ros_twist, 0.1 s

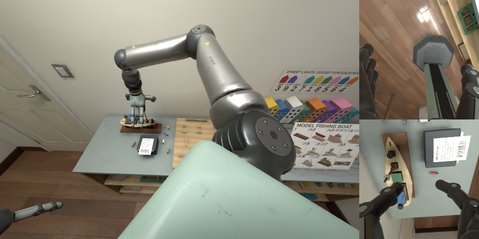R 579 -302 265, 2 2 -100, -60 80 1, 49, tips 0 -34 145, 23 102 129, 0 33 146, -23 102 129. L 431 223 303, 0 0 -100, 0 -100 0, 126, tips 0 76 145, 23 -74 147, 0 -74 147, -23 -74 147. Base. Head -51 49. Camera 104 -61 768, 41 -51 -75, -78 -63 0

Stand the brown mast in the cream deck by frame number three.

right_twist: {linear: {x: -0.037, y: 0.034, z: -0.015}, angular: {x: 0.00, y: 0.00, z: 0.00}}
right_gripper: {position: 0.050}
right_thumb: {thumb_x: 0.000, thumb_y: 0.000, thumb_z: 0.000}
right_index: {index_x: 0.000, index_y: 0.000, index_z: 0.000}
right_middle: {middle_x: 0.000, middle_y: 0.000, middle_z: 0.000}
right_ring: {ring_x: 0.000, ring_y: 0.000, ring_z: 0.000}
left_twist: {linear: {x: 0.000, y: 0.000, z: 0.000}, angular: {x: 0.00, y: 0.00, z: 0.00}}
left_gripper: {position: 0.126}
left_thumb: {thumb_x: 0.000, thumb_y: 0.000, thumb_z: 0.000}
left_index: {index_x: 0.000, index_y: 0.000, index_z: 0.000}
left_middle: {middle_x: 0.000, middle_y: 0.000, middle_z: 0.000}
left_ring: {ring_x: 0.000, ring_y: 0.000, ring_z: 0.000}
cmd_vel: {linear: {x: 0.000, y: 0.000}, angular: {z: 0.00}}
head: {pan: 0.00, tilt: 0.00}
